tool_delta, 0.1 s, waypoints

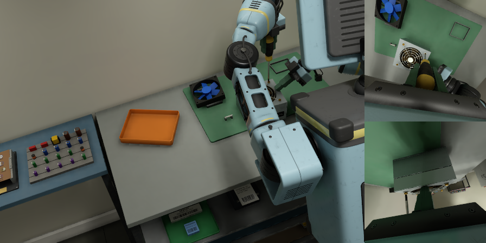R 234 1122 1231, -78 60 -19, 24 0 -97, 0. L 199 966 1284, 1 100 0, 91 -1 42, 31. Base. Camera 1235, -9 71 69, 99 13 0

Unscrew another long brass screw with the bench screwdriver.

R506500504500502501501 L500504500500500609469 B500500500
